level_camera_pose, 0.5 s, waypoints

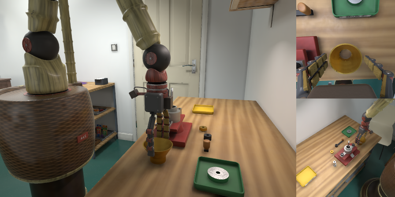R 24 288 554, 0 100 0, -36 0 -93, 113. Base. Camera 346, -1 23 97, 100 3 0
R506572388500600500464500407113 B500500500

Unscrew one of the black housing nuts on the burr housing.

R506560390500600500450500414073
